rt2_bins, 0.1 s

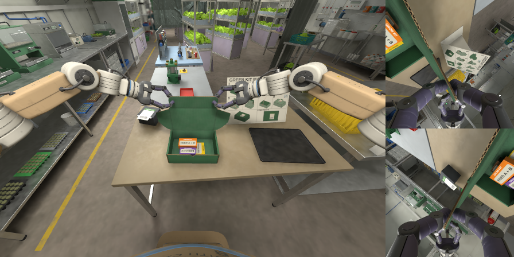R 598 -99 293, 40 77 -50, -79 0 -62, 0, tips 0 -5 145, 0 11 146. L 598 94 292, 39 -77 -51, 79 -1 62, 0, tips 0 7 145, 0 -10 146. Base. Head 0 44. Camera 104 0 597, 71 0 -70, 0 -100 0

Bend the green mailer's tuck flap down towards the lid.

0 121 128 126 127 117 127 255 128 128 128 128 128 128 121 128 126 128 117 128 255 128 128 128 128 128 128 128 128 128 128 128
